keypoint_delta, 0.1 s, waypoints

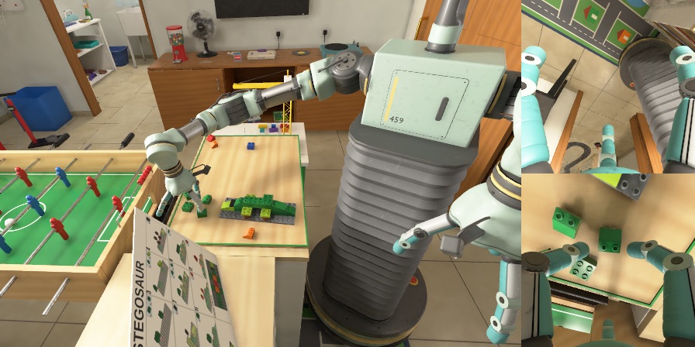R -253 647 659, 18 98 5, -23 9 -97, 104, tips 0 -33 147, 29 17 147, -98 57 126. L 270 368 221, 0 100 0, -84 0 54, 142, tips 0 82 147, 71 -41 147, -71 -41 147. Base. Camera 708, -3 62 78, 100 5 0

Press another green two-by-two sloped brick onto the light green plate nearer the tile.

R499520501509499496495501500t500500500i500500500m501499500 L501500500 B499500500
